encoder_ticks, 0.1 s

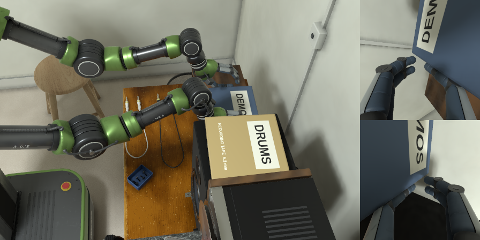R joints -17 52 49 -12 -85 17, 871 -51 237, 85 -8 -51, 52 8 85, 18, tips 0 -18 145, 12 17 146, -12 17 146. L joints -2 49 56 8 -85 -1, 883 159 237, 85 -15 -51, -52 -7 -85, 17, tips 0 18 146, 12 -17 147, -12 -17 147. Torso joints 446. Camera 574 -789 1291, 7 60 -79, 99 -12 0
1855,2637,2611,1914,1081,2239,18,0,-18,145,12,17,146,-12,17,146,2023,2600,2680,2142,1081,2037,17,0,18,146,12,-17,147,-12,-17,147,446

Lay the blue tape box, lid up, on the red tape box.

1852,2641,2606,1916,1082,2248,16,0,-17,145,12,17,147,-12,17,147,2019,2599,2683,2144,1079,2046,18,0,17,146,12,-17,146,-12,-17,146,420
